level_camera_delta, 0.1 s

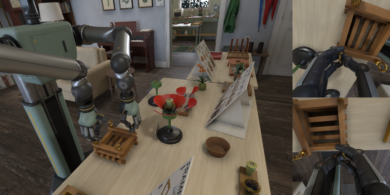R -265 499 584, 1 100 0, -39 0 -92, 0, tips 0 -1 142, 23 -6 143, 0 13 146, -23 -4 143. L -107 501 641, 0 100 0, -97 0 23, 0, tips 0 4 143, 23 -1 145, 0 -11 146, -23 0 145. Base. Camera 607, -3 48 88, 100 7 0

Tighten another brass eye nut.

R501500499501557500500t500509495i500500500m500490496r500499500 L501500501t500496498i500500500m500504498r500500500 B500500500
